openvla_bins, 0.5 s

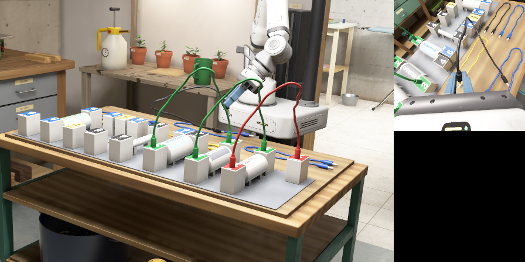R 95 -88 1774, -69 72 8, -9 -20 97, 13. Base. Camera 1424, 6 -96 -28

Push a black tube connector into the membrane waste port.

75 149 75 129 84 182 0 128 128 128
